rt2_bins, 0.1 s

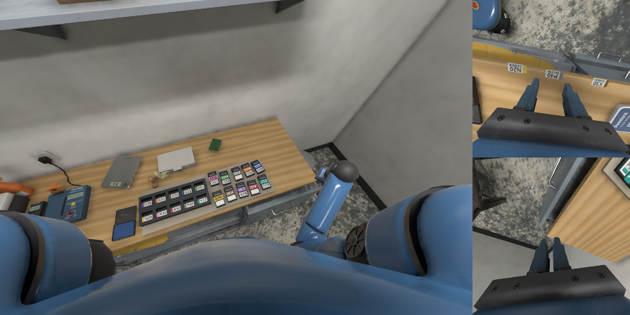R 381 -420 183, 25 -16 -96, 56 83 0, 13. L 140 745 39, 0 0 -100, -26 97 0, 47. Base. Camera 100 -4 869, 54 -3 -84, -6 -100 0

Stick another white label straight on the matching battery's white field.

0 128 128 128 128 128 128 219 126 128 127 128 128 128 127 128 128 128
